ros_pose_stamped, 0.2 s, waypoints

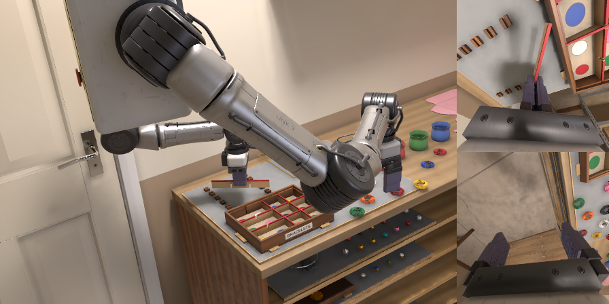R 526 -78 225, 0 0 -100, 0 100 0, 94. L 296 306 89, -2 1 -100, -42 -91 0, 2. Base. Camera -104 -1057 864, 24 87 -43, 94 -31 -11
right_pose: {position: {x: 0.5260, y: -0.0778, z: 0.2248}, orientation: {x: 0.000, y: 1.000, z: 0.000, w: 0.000}}
right_gripper: {position: 0.0940}
left_pose: {position: {x: 0.2956, y: 0.3057, z: 0.0894}, orientation: {x: -0.976, y: 0.216, z: 0.011, w: 0.002}}
left_gripper: {position: 0.0020}
base: {forward: 0.0000, left: 0.0000, turn_left: 0.000}

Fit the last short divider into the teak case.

right_pose: {position: {x: 0.5261, y: -0.0779, z: 0.2249}, orientation: {x: 0.000, y: 1.000, z: 0.000, w: 0.000}}
left_pose: {position: {x: 0.2962, y: 0.2756, z: 0.0895}, orientation: {x: -0.954, y: 0.301, z: 0.013, w: 0.005}}
left_gripper: {position: 0.0000}
